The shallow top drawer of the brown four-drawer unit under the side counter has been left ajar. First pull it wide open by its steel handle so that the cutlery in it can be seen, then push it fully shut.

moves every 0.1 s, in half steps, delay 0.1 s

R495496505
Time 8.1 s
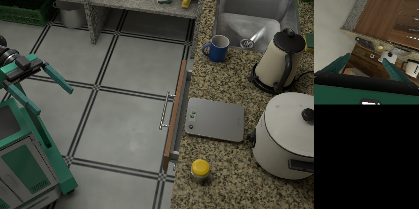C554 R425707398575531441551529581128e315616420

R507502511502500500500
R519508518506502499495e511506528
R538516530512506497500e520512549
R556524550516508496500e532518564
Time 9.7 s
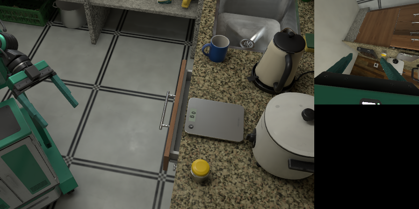C554 R430714385560551438562519576102e321615409

R521502452527524516491
R519492462524524515500
R519484468524524515491
R518474475526524514500
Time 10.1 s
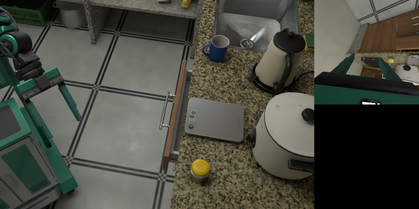C554 R435713376542568440574513566084e323615407

R516466482526522512490
R515460492526522512500
R512456499528522514489
R508454506528520514500
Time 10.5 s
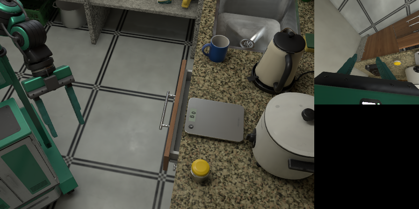C554 R439706373525583450583509555063e327615411

R507452513528520514500e544512543
R507452521528520514500e551514541
R508450531528520514500
R510452547528522514500
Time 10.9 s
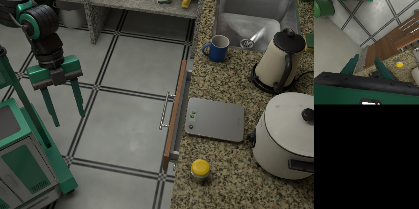C554 R441696377510593466589507544063e334618418

R515460562524522515500
R528482569519522512500
R542504576516522508500
R550526578513520503500
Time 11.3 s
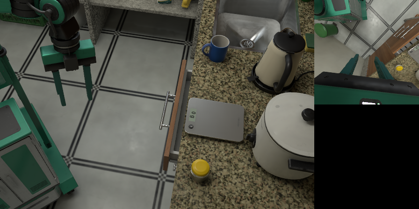C554 R448691391497598479595509530063e347621419

R556546577508518498500
R558560574507516494500
R559566572506514492500
R558568566507512488500
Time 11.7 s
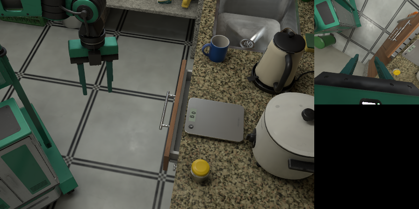C554 R460703406497599484598506519063e359625417

R558574566507512486500e552522485
R555576565508512484500
R552578567508512482500
R551578564507512480500
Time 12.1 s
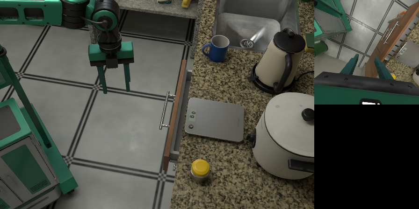C554 R473719419506599489599495510063e367629418

R548580562507512480500
R547580563507512478500
R543582564506512476500
R543584566507510471500
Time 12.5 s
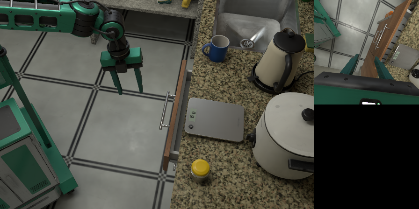C554 R483736431519598492598481500063e372633420

R542586562507510471500
R543580557505512470500
R548582552502512468500
R549570541502510467500
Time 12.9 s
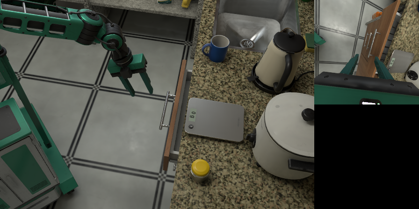C554 R492754443538592493592461491063e378638427

R548554525501510469500
R536534512498508476500
R524522506497506480500
R515510500497504486500
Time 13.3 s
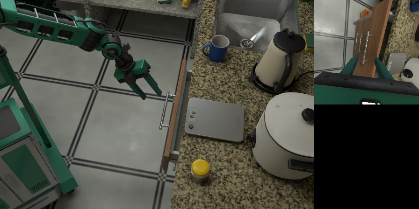C554 R501763446553584490583446485063e382643432

R507508502498502492500
R505502503
R500500502500500498500
hold
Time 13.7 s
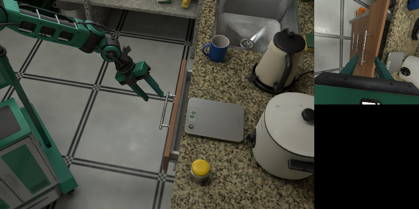C554 R502764446556582489581443485063e382645434

hold
hold
hold
hold
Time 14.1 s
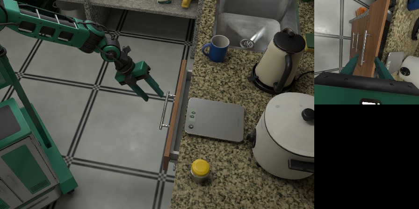C554 R502764446556582489581443485063e382644434

R499496502
hold
R499498502
hold
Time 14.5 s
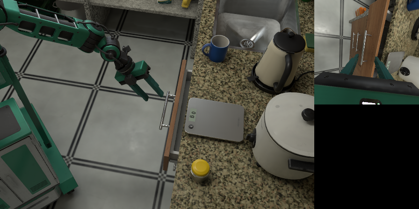C554 R502764446556582489581443485063e382644434

hold
R503516505500500500467
R510536508
R518556508
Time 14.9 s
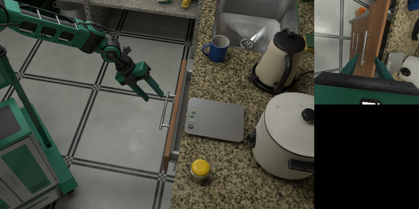C554 R503767447556582489581443485063e384647435

R525568508
R532574504501498498500
R535568501
R533556498
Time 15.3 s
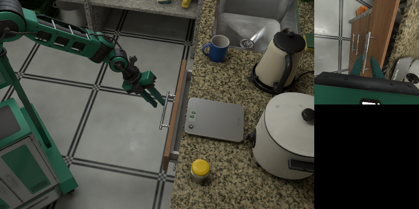C554 R510782447556582490581443485030e394657437

R527542500
R520528497
R512518499
R508512500
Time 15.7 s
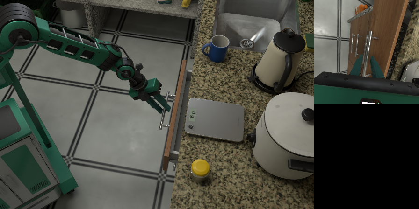C554 R514790447557582490581443485030e399664438

R504504501
hold
R498500500
R498500500500500500470
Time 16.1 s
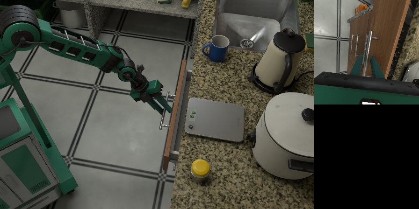C554 R515791447557582490580442485030e399664438

hold
hold
hold
hold
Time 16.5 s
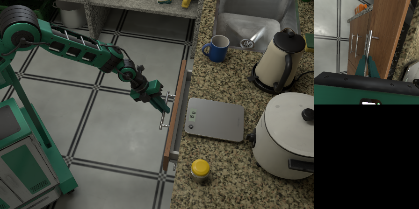C554 R515791447557582490580442485011e399664437

hold
R491500504
R477500506499500502500
R455500509500500506500
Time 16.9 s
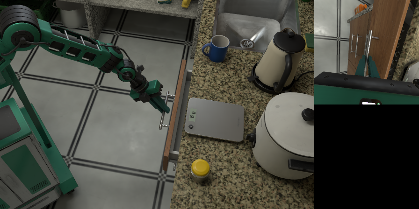C554 R514791447557582490580442485012e399664438

R434500515500500510500
R414500517501498512500
R396500520501498514500
R384502523502500516500
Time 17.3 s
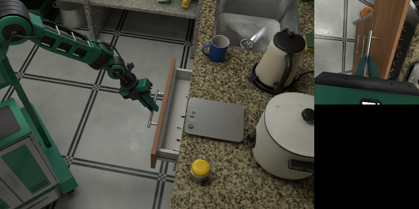C554 R497791450551585491584448484012e392656437

R382502521500500516500
R384502521500500518500
R384502521502498518500
R384502521502498516500
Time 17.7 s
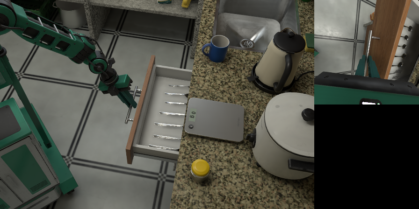C554 R473791455542590493589457483012e383647437

R381502519500500516500
R385502518500500516500
R385502518500498516500e471476493
R391502517500498516500
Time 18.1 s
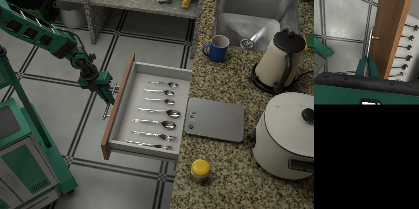C554 R449791459533594495593467482012e374640436

R401502514500500515500
R419502512499500513500
R432502509499498511500
R452502506500498508500
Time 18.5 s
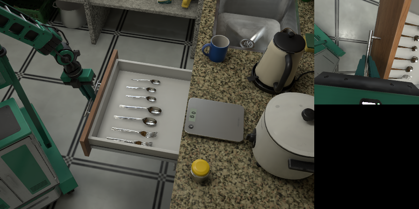C554 R431791462525597496595474482012e369636436

R464502503
R479502499497500505500
hold
R499502496
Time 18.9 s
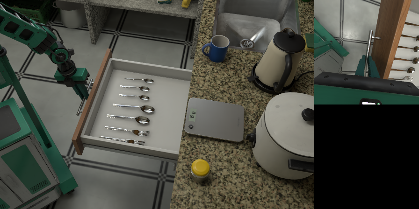C554 R426791463523597497596477482012e367635435

hold
hold
R515502494498498499500
R533502490497498495500
R560502485496500491500
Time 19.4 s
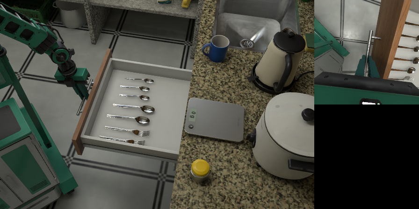C554 R429791463523597496596477482012e368635435

R580502482497500488500
R600502479497500486500
R608500477496498484500
R612500478496498483500
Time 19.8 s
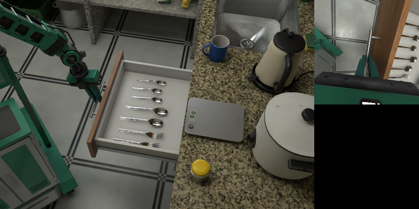C554 R446791460530595494594469483012e374639436

R614500478497498480500
R610500479498498482500
R608500479496498483500
R614500480496498483500e548542502
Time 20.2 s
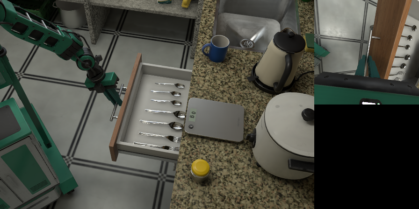C554 R469791455541591492589458483012e382645437

R613498480496498483500
R613498480498498482500
R611498481498498482500
R607498482496498484500
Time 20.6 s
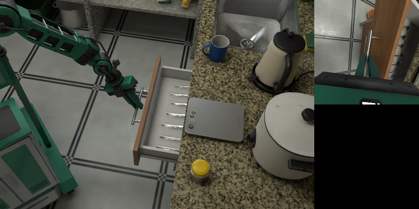C554 R491791451551586491584448484012e390654438

R607498482496498484500
R609498483498498482500
R603498485498498482500
R594498487496498484500
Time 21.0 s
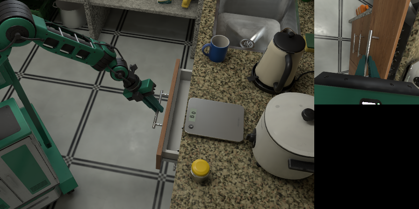C554 R513791447560579489578439485012e398664439

R583498487497498486500
R568498491497498488500
R556498494498498490500
R540498496498498492500
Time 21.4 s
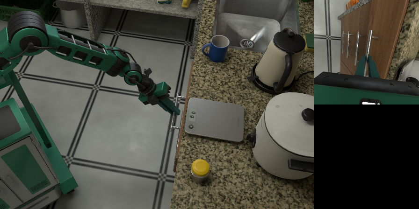C554 R529790444565575487573434486012e404672439

R533498498499498494500
R523498500499498494500
R517498502
R507498504
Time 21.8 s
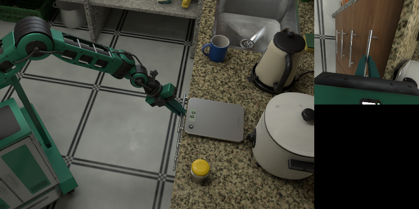C554 R535790443568572487571431487012e406676439

R503498503500498498500
hold
R501498504
hold
hold
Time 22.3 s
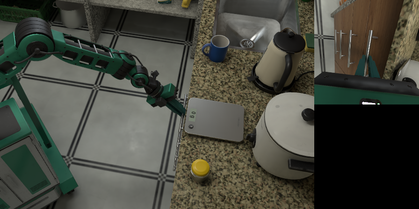C554 R535790443568572487571430487012e406676439

R501498504500498500511
R499500502500498500515
hold
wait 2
R496496501
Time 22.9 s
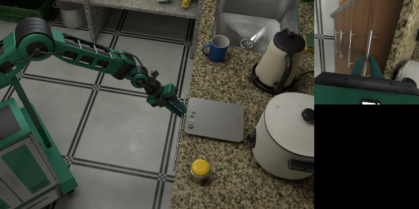C554 R535791443568572487571431487027e406676439

R490488502
R481478505
R467464508
R453452510
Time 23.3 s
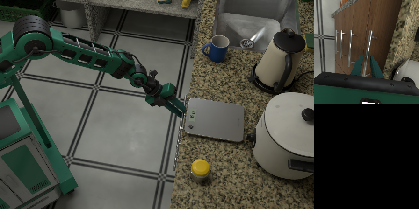C554 R533788443568572487571430487027e403671439

R441438513
R435432514
R439436513
R451448510
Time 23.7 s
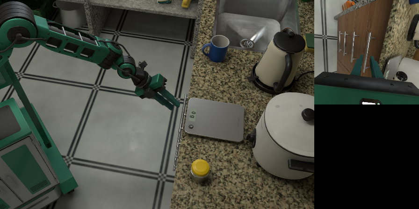C554 R520775446569572488570430487027e393657438

R467464506
R480478503
R488492503
hold
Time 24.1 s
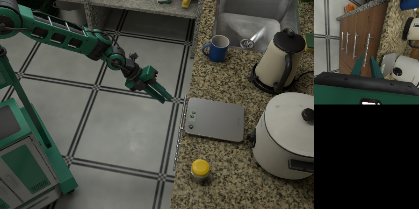C554 R514768447568572488571430487027e388652438

hold
R500498502
hold
hold
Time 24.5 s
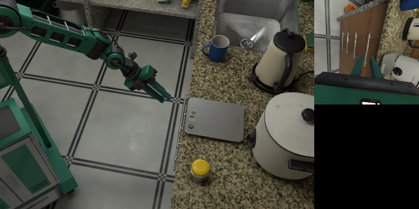C554 R514768447568572487571431487027e388652438

hold
hold
hold
hold
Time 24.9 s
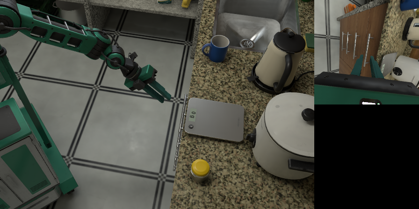C554 R514768447568572487571431487027e388652438

done
